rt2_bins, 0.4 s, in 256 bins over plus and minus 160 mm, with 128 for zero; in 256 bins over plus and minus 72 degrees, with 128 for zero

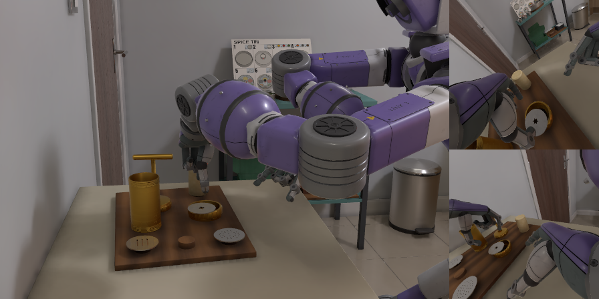R 409 90 68, 55 55 -63, 71 -71 0, 64, tips 15 -7 124, 15 100 125, 6 44 74, -10 40 67. L 553 135 87, 0 0 -100, -36 93 0, 41, tips 15 -8 117, 15 -85 118, 6 -44 74, -10 -40 66. Camera 322 1101 438, 18 -95 -27, -98 -19 0

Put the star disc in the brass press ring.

0 128 128 128 128 128 128 86 128 128 128 128 128 128 128 128 128 128 128 128 129 132 120 128 128 81 146 128 128 128 128 128 128 128 128 128 128 128 128
